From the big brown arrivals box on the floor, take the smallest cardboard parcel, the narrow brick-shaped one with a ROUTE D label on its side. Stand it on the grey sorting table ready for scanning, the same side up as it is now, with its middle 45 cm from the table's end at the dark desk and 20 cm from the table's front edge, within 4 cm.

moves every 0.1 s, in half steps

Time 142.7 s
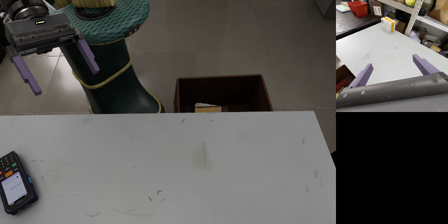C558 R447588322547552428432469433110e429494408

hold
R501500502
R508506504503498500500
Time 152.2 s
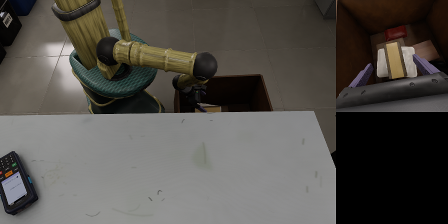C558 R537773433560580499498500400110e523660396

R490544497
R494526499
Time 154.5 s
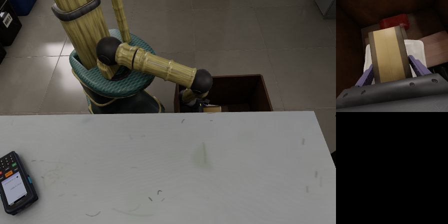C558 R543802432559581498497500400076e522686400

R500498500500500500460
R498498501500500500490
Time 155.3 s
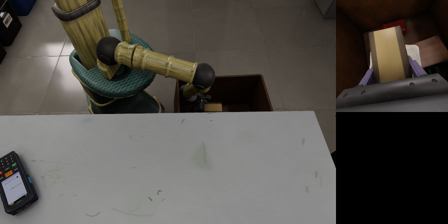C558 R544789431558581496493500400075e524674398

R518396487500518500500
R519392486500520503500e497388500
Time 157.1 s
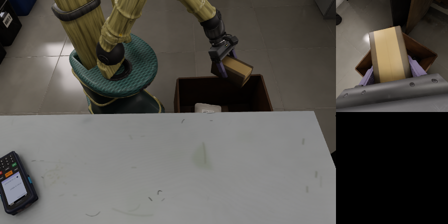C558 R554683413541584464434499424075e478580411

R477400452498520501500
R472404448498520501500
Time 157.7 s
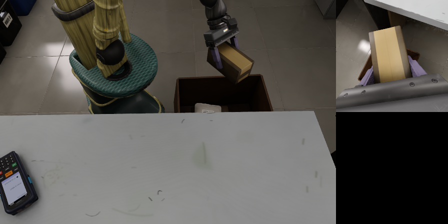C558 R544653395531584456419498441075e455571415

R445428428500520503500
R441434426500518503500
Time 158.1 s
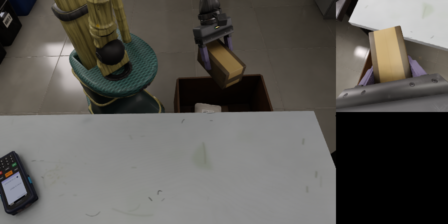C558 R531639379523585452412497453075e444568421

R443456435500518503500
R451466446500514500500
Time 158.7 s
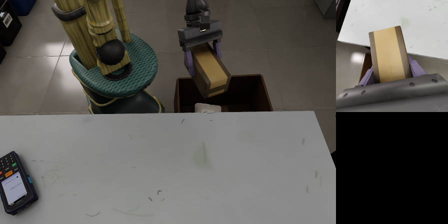C558 R519631366517585450407497463075e439567424

hold
hold
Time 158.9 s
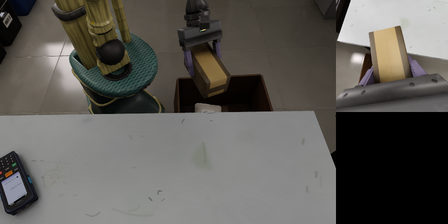C558 R520631366517585450407496463075e439567424

R496500491500502500500
R491500477500504500500
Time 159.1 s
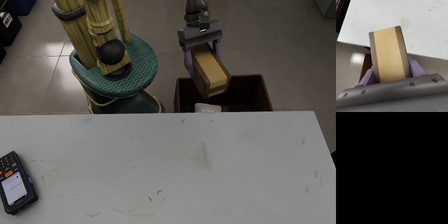C558 R519631365516585450407496464075e439567424

R481502454500508500500
R475504434500512500500
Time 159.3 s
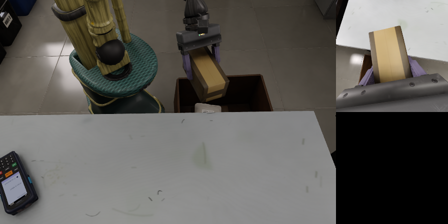C558 R518631361515585449406496466075e440567422

R466508416499516498500
R461510405497518500500
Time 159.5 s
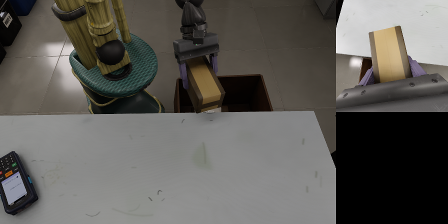C558 R514632351512585449404497472075e441567419

R457508400498518501500
R459508399498518501500
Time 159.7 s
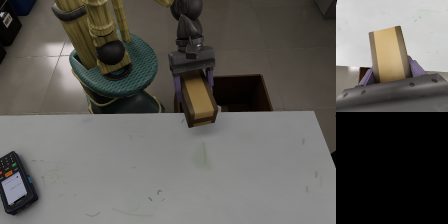C558 R511633343509585448403497477075e443568414

R459508399497518500500
R460508401497518500500
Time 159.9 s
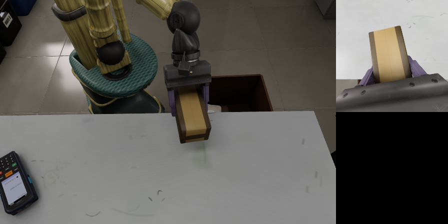C558 R506634329505585447401496485075e444569409

R458512402500518500500
R459518403500516500500
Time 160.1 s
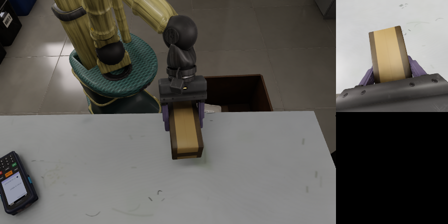C558 R501636318501585447400496492075e446571402

R461534409497514500500
R468550422497512500500
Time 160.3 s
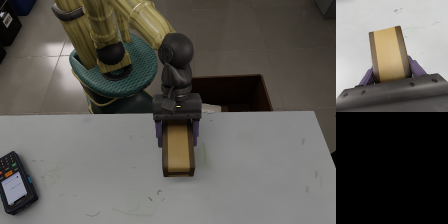C558 R497639308498584447400496498075e447573396

R478558446
R488558469
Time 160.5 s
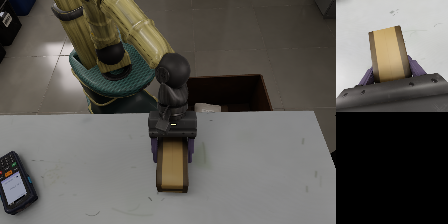C558 R495646301497584446400497501075e449576390

R496544488
R499528496
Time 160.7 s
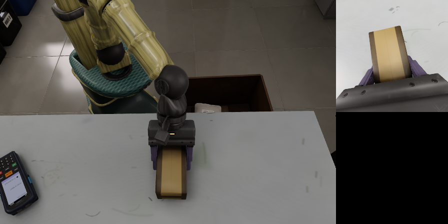C558 R494651299497584446400497501075e450577388

R500512503
hold
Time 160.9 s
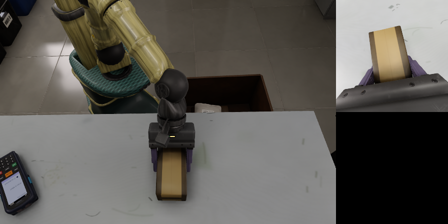C558 R494653299497584446400497501075e450577387

hold
hold
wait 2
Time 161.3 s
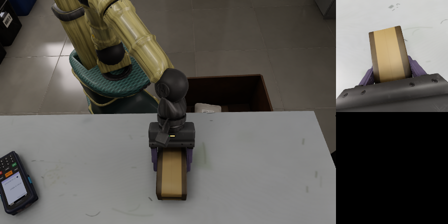C558 R494653300497584446400497501075e450577388

R500500500
R500504500
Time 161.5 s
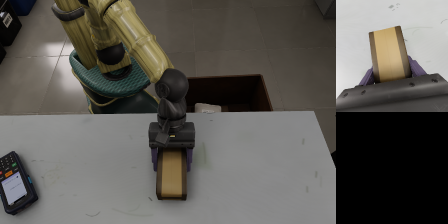C558 R494653299497584446400497501075e450577388

R500510500
R500510500
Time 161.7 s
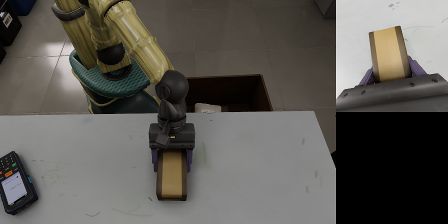C558 R494654299497584446400497500075e450577387

R500510500
R498510501
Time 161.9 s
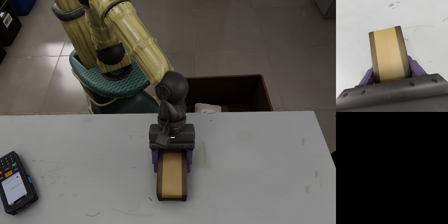C558 R494655299497584446400497501075e450577387

R500498500
hold
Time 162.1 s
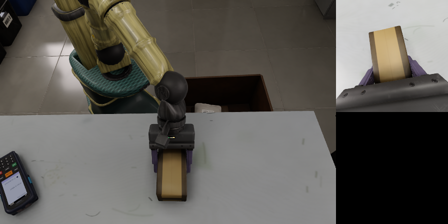C558 R494655299498584446400497501075e450577387

hold
hold
R498498501
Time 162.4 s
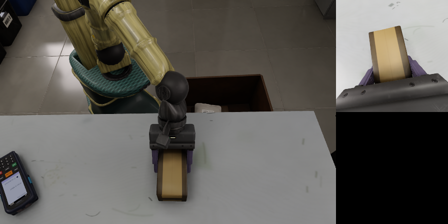C558 R494655299497584446400497501075e450578387

hold
R498500501500500500535
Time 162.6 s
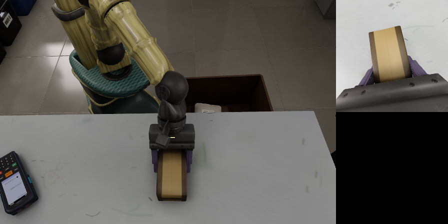C558 R494655299497584446400497500075e450577387

hold
hold
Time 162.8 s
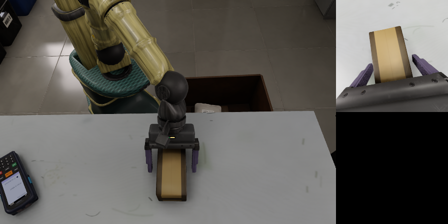C558 R494655299497584446400497500110e450577387

hold
R501496502
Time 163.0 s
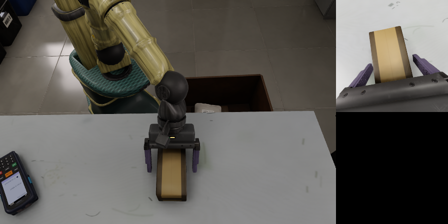C558 R494655299497584446400497500110e450577387

R501486504
R500470510
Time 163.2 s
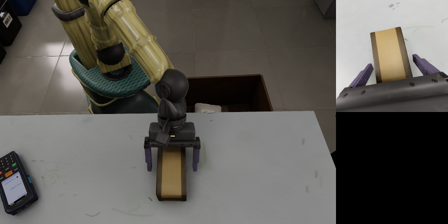C558 R494653300497584446400497500110e450577388

R500448517
R502428523
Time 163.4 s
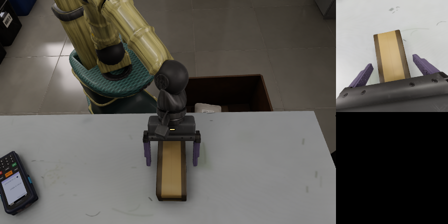C558 R494648302497584446400497500110e449576390

R501410529500502500500
R502406530
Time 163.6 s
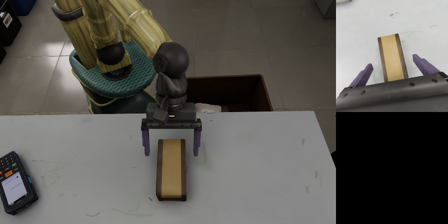C558 R494636306497584446400497501110e447574394

R503416528
R503434520
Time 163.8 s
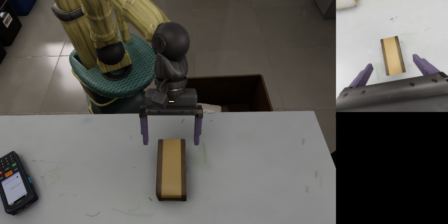C558 R495628309497584446400497501110e446572398

R501456514
R500474507
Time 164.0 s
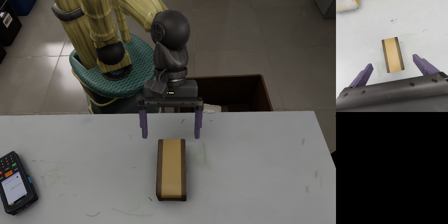C558 R495623310497584446400497501110e445572399

R500490503
hold
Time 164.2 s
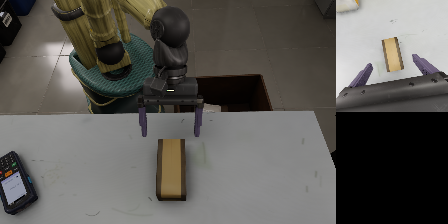C558 R495623310497584446400497501110e445572400

hold
R500500500
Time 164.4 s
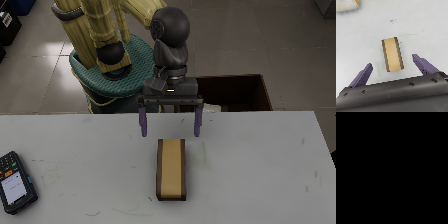C558 R495623310497584446400497501110e445572400

hold
hold
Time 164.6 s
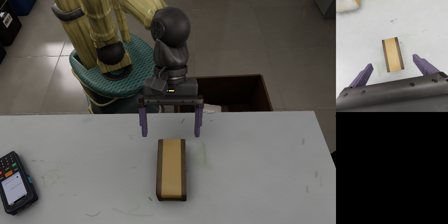C558 R495623310497584446400497501110e445572400

hold
hold
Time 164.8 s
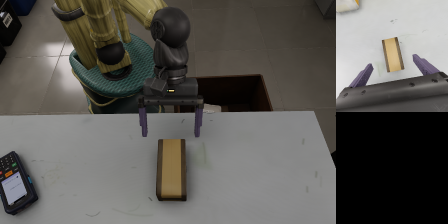C558 R495623310497584446400497501110e445572400

done
